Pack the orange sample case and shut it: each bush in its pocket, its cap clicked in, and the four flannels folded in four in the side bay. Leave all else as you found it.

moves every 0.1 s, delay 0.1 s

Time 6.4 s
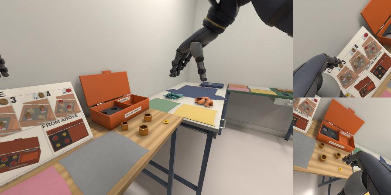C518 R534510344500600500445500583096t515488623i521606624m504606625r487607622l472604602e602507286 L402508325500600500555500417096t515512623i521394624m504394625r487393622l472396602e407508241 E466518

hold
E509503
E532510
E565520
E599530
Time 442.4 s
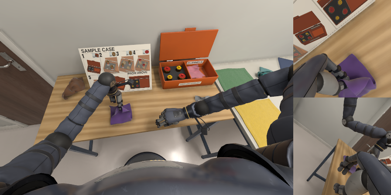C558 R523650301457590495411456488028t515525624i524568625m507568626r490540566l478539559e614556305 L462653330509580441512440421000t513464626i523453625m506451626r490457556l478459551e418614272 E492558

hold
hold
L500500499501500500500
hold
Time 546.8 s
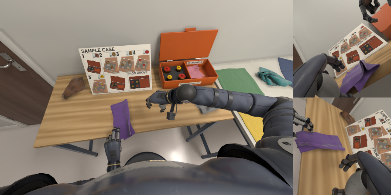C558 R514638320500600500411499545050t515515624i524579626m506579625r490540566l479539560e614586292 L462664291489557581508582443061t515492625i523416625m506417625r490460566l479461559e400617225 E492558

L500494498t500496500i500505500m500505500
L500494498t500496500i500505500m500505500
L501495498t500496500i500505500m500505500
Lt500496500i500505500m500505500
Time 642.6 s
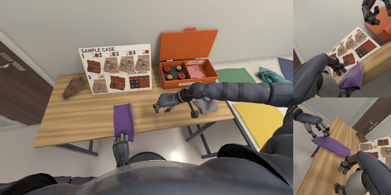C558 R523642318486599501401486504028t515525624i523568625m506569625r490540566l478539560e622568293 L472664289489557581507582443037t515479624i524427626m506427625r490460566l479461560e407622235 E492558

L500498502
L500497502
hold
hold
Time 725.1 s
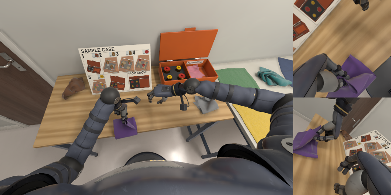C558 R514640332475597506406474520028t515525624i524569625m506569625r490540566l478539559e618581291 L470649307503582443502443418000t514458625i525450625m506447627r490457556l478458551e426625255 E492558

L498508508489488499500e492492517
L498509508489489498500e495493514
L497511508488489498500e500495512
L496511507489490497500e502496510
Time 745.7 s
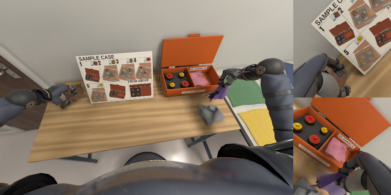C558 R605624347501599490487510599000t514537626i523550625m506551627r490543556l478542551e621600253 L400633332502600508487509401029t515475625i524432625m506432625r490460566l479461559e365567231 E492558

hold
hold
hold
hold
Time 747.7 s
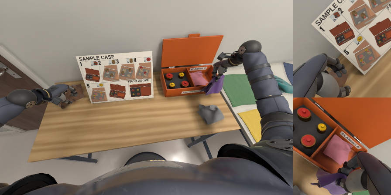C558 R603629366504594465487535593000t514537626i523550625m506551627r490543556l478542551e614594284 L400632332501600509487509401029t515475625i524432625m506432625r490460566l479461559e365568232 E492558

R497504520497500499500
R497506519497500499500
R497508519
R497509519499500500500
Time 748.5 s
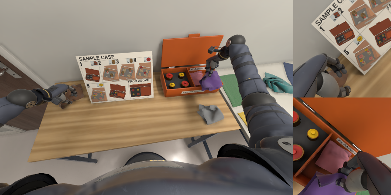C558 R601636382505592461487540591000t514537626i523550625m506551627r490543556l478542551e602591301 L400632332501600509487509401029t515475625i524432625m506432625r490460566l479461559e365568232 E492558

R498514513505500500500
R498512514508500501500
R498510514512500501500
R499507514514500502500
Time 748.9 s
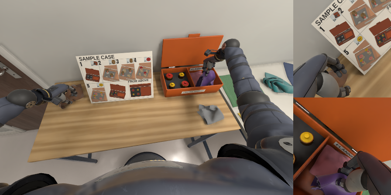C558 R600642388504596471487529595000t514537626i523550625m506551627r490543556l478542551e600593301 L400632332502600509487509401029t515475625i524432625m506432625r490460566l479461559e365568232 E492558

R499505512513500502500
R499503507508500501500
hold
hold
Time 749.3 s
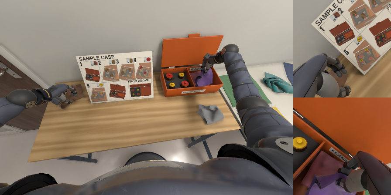C558 R600644392502599483486517598000t514537626i523550625m506551627r490543556l478542551e600596298 L400632332502600509487509401029t515475625i524432625m506432625r490460566l479461559e365568232 E492558

hold
hold
R499504503506500501500
R497508506512500502500
R495511507515500502500
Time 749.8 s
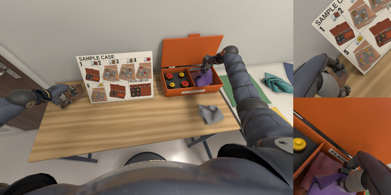C558 R599645394501600491486509599000t514537626i523550625m506551627r490543556l478542551e601598295 L400632332502600509487509401029t515475625i524432625m506432625r490460566l479461559e365568232 E492558

R495511507516500502500
R497513506514500502500
R499515505513500502500
R499515504512500502500
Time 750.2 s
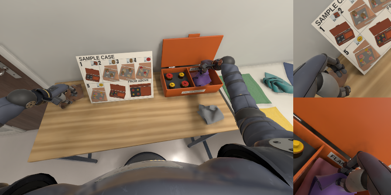C558 R598651397498599512486488598000t514537626i523550625m506551627r490543556l478542551e600604289 L400632332502600509487509401029t515475625i524432625m506432625r490460566l479461559e365568232 E492558

R499513503510501502500
R500508502
R500503501502500500500
hold
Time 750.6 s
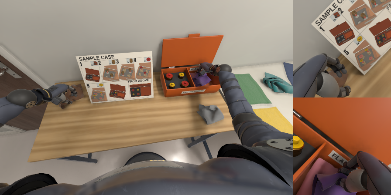C558 R597654399497598521487479597000t514537626i523550625m506551627r490543556l478542551e599607286 L400632332502600509487509401029t515475625i524432625m506432625r490460566l479461559e365568232 E492558

hold
R500500499t507547473m497476484
R500499498499500500500t505535483i497488494m498486490r500499502l500500501
R501499497t502509495i500506500m500504497r500498506l501498505
R501499497499500500500t501490499i501517500m499517498r500496507
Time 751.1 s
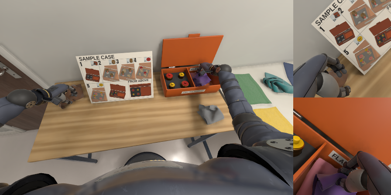C558 R597654398497598520487479597000t514537625i524551626m508552627r490543557l478542552e599607286 L400632332502600509487509401029t515475625i524432625m506432625r490460566l479461559e365568232 E492558

R501500497498500500500t500485499i500518500m498518499r500498507l501498506
R500499497t500481500i500516499m499516500l500499504
R500499498499500500500t500491500i500507499m500509500r500501503l500500503
R500500499t500498500i500501500m500505500r500500502
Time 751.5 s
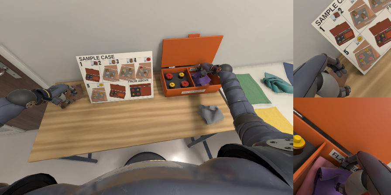C558 R598654397497598519487481597031t515524624i524570625m506569625r490540564l479539558e600607286 L400632332502600509487509401029t515475625i524432625m506432625r490460566l479461559e365568233 E492558

R500500499498500500500
R500499498
R500499498t500501500i500499500m500501501
R501500497499500499500
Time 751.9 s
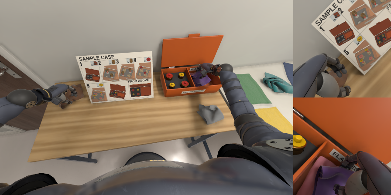C558 R598653396497598517487483598033t515523624i524570625m506572625r490540566l479539559e600607285 L400632332502600509487509401029t515475625i524432625m506432625r490460566l479461559e365568232 E492558

Rm500498500
Rm500497500
hold
hold
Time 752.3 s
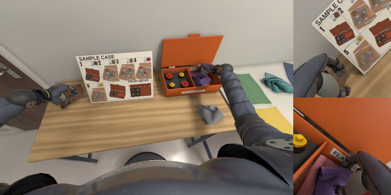C558 R598654395498599516487484598031t515524624i524569625m506570625r490540566l479539559e601607285 L400632332502600509487509401029t515475625i524432625m506432625r490460566l479461559e365568232 E492558

R500493500499500500500
R500486499
R500482499
R500483498499500500500
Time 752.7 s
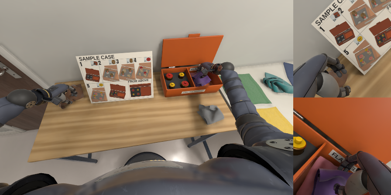C558 R598650395498599515487484598030t515524624i524569625m506570625r490540566l479539559e602606285 L400632332502600509487509401029t515475625i524432625m506432625r490460566l479461559e365568232 E492558

R500482496
R501481494
R502480488
R503478483
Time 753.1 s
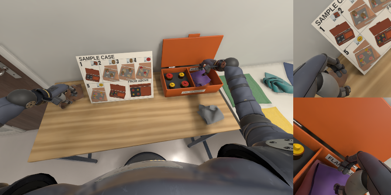C558 R598642393498599515487485598030t515524624i524569625m506569625r490540566l479539559e605605282 L400632332502600509487509401029t515475625i524432625m506432625r490460566l479461559e365568232 E492558

R503476478
R503476475
R503479472499500500500
R503482468498500500500
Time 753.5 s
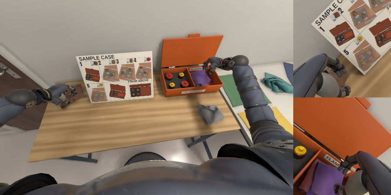C558 R599632383498599515487485598030t515524624i524569625m506569625r490540566l479539559e613603274 L400632332502600509487509401029t515475625i524432625m506432625r490460566l479461559e365568232 E492558

R502486463497499500500
R502489459497499500500
R502492460497500500500
R501494465497500500500
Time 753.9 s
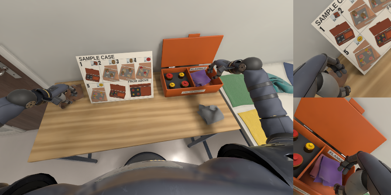C558 R600626367499599512486488598030t515524624i524569625m506569625r490540566l479539559e620600260 L400632332502600509487509401029t515475625i524432625m506432625r490460566l479461559e365568232 E492558

R501495473
R501497481498500500500
R501499490
hold
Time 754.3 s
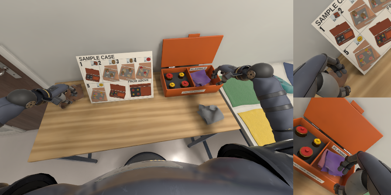C558 R601624357499600510486490599030t515524624i524569625m506569625r490540566l479539559e622599253 L400632332502600509487509401029t515475625i524432625m506432625r490460566l479461559e365568232 E492558

hold
hold
L499503501502498500500i500499500m500499500
L498507502505495500500
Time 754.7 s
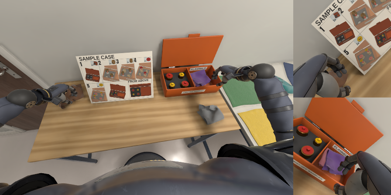C558 R601625356499600509486491599030t515524624i524569625m506569625r490540566l479539559e622599253 L400632332501600509487509401029t515475625i524432625m506432625r490460566l479461559e365568232 E492558

L498511502508493501500
L499513503510492501500
L498514504511490501500
L498515504512490500500
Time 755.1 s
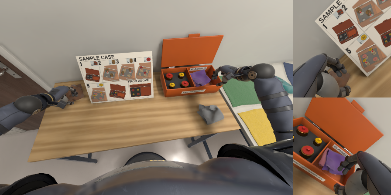C558 R601625356499600509486491599030t515524624i524569625m506569625r490540566l479539559e622599253 L399637334499598521498521402030t515475625i524431625m506431625r490460566l479461559e366573230 E492558

L498516504512490501500
L497516505512489501500
L497515505512489501500
L497515506512490502500
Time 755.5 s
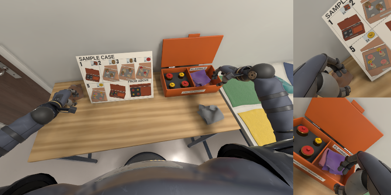C558 R601625356499600509486491599030t515524624i524569625m506569625r490540566l479539559e622599253 L398643337494593537512538408030t515475625i524431625m506431625r490460566l479461559e373588225 E492558

L496516507512490503500
L496517508512490503500
L495517510511490504500e538543494
L495517511511489504500e542541498
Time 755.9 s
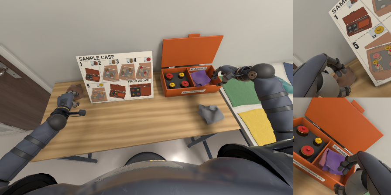C558 R601625356499600509486491599030t515524624i524569625m506569625r490540566l479539559e622599253 L396650340485585551523553419030t515475625i524431625m506431625r490460566l479461559e387606221 E492558

L494517512512489504500e547540502
L495518512511490505500
L496516510509491505500
L497512508508493503500
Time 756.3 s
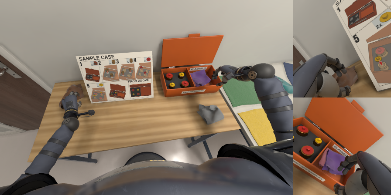C558 R601624356499600509486491599030t515524624i524569625m506569625r490540566l479539559e622599253 L393657346472575560531566432030t515475625i524431625m506431625r490460566l479461559e406621223 E492558

L498506505505496502500
hold
hold
hold
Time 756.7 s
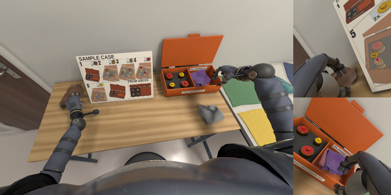C558 R601625356499600509486491599030t515524624i524569625m506569625r490540566l479539559e622599253 L392659348467571563533571438030t515475625i524431625m506431625r490460566l479461559e410623224 E492558

L497498504495500497500t500508500i500493500m500492500
L494497508489500494500
L493495512487500493500m500494500
L494497512486500493500
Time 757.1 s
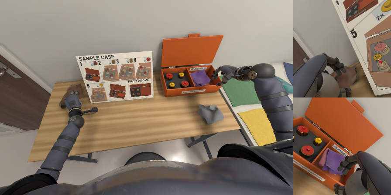C558 R601625356499600509486491599030t515524624i524569625m506569625r490540566l479539559e621599253 L390659350471578555537563431042t515482625i524425625m506424625r490460566l479461559e404620228 E492558

L494497511485500492500
L494498510485500492500
L494501510485500492500
L495506509486500492500
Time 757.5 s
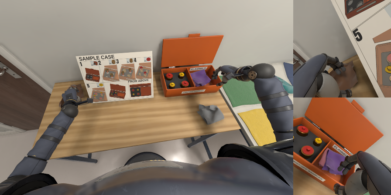C558 R601624356499600509486491599030t515524624i524569625m506569625r490540566l479539559e622599253 L388658354480590538543543420045t515483625i524424625m506423625r490460566l479461559e394613238 E492558

L496509507488501493500
L497510504490501495500
L498506502494500497500
R500499499
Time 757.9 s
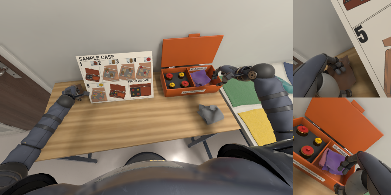C558 R601625356499600509486491599030t515524624i524569625m506569625r490540566l479539559e622599253 L387662356488597522545525414045t515483625i524424625m506423625r490460566l479461559e391609245 E492558

hold
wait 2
Lt499501499
L500501500t500493500i500505500m500505500
hold
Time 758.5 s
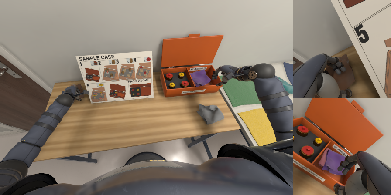C558 R601624356499600509486491599030t515524624i524569625m506569625r490540566l479539559e622599253 L387662356489597521545524414044t515483624i524424625m506423625r490460566l479461559e391609245 E492558

L500501500t500495500i500505500m500505500
Lt500495500i500505500m500505500
Lt500496500i500505500m500505500
Li500505500m500505500
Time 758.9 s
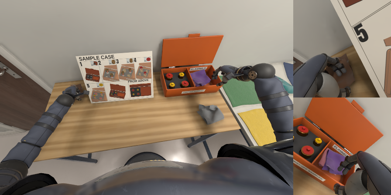C558 R601624356499600509486491599030t515524624i524569625m506569625r490540566l479539559e622599253 L387663356489597521545524414030t515476625i524431625m506430625r490460566l479461559e391609245 E492558

Lt500496500i500505500m500505500
Lt500495500i500505500m500505500
Li500505500m500505500
Lt500495500i500505500m500505500
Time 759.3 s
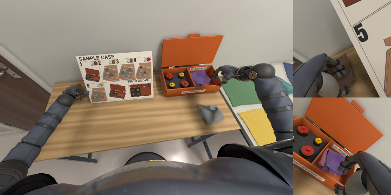C558 R601624356499600509486491599030t515524624i524569625m506569625r490540566l479539559e622599253 L387663356489597521545524414019t515470625i524437625m506436625r490460566l479461559e391609245 E492558

Lt499495500i500505500m500505500
Lt499495500i500506500m500505500
Lt500495500i499506500m500505500
Lt500495500i499506500m500505500
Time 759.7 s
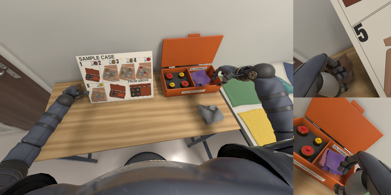C558 R601624356499600509486491599030t515524624i524569625m506569625r490540566l479539559e622599253 L387663356489597522545524414007t515465625i524443626m506442626r490460566l479461559e391609245 E492558

Lt500494500i500506500m500505500
Lt500494500i500506500m500506500
Lt500494500i500506499m500506500
Lt500494499m500506499
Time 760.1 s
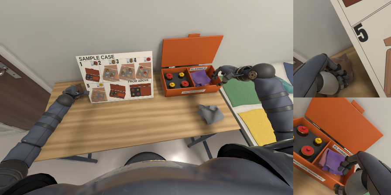C558 R601624356499600509486491599030t515524624i524569625m506569625r490540566l479539559e622599253 L387663356489597522545524414000t515459625i524450626m506448626r490460566l479461559e391609245 E492558

Lt500494499m500503499
Lt501485494i497507498m499507496r500500499l500500499
Lt503472487i495513495m498513492r500500497l501500497
Lt505464480i494518492m498518489
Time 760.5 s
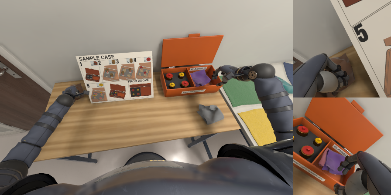C558 R601624356499600509486491599030t515524624i524569625m506569625r490540566l479539559e622599253 L387663356489597522545524414000t515456625i523451625m506451626r490460565l479461558e391609245 E492558

Lm498517489r500500497
Li496518491r500500497l501500498
Ll501500498
L500501500r500500497l500500498
Lt505468482r500500497l500500498
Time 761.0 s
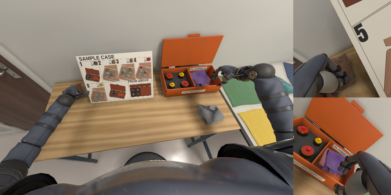C558 R601624356499600509486491599030t515524624i524569625m506569625r490540566l479539559e622599253 L387663356489597522545524414000t515454624i523451625m506452625r490460561l479461555e391609245 E492558

L501501499l500500498
Lr500499497l500499498
hold
L500501500l500499499
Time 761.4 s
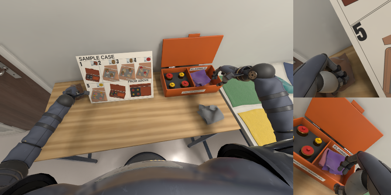C558 R601624356499600509486491599030t515524624i524569625m506569625r490540566l479539559e622599253 L387663355489597522545524414000t515454624i523451625m506452625r490459558l479460553e391609245 E492558

Lr499499499l500499499
hold
Lr499499499l500499499
L500501499r500498499
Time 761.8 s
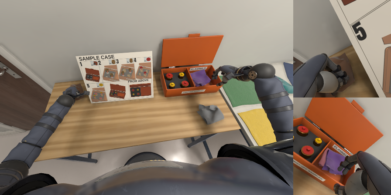C558 R601624356499600509486491599030t515524624i524569625m506569625r490540566l479539559e622599253 L387663355489597522545524414000t515454624i523451625m506452625r490458556l478459551e392609245 E492558

hold
hold
Li495517492
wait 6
L500495501499500499500t504473485i496513494m499512492r500500501l500500501
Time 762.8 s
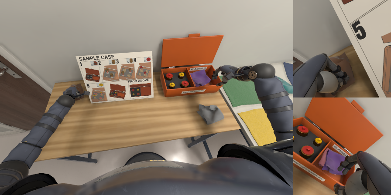C558 R601624356499600509486491599030t515524624i524569625m506569625r490540566l479539559e622599253 L387664355489597522545524414000t515454624i524452625m506452625r490457556l478458551e392610245 E492558

L500490501497500498500t502492495i499500499m500498497r500501502l501501503
L498489503495500498500t501516501i502483502m501485501r500501505l501502507
L496492504494501497500t500524501i502480500m500482501r500502505l500502505
L495496505493501497500t500523502i502483500m500483501l500501503
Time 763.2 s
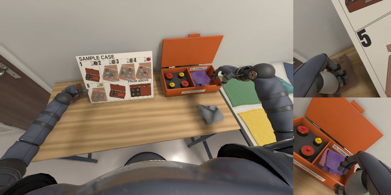C558 R601624356499600509486491599030t515524624i524569625m506569625r490540566l479539559e622599253 L387660356491598517546519413000t515459623i524443626m506444625r490458560l479460555e389607248 E492558

L496498505493501497500i499490499m500489500r500500502l500500502
L496500505494501496500r500500502
R500500500 L496499505494502496500r500500502e496490513
L495499504493501497500m500499500r500500502l501500502
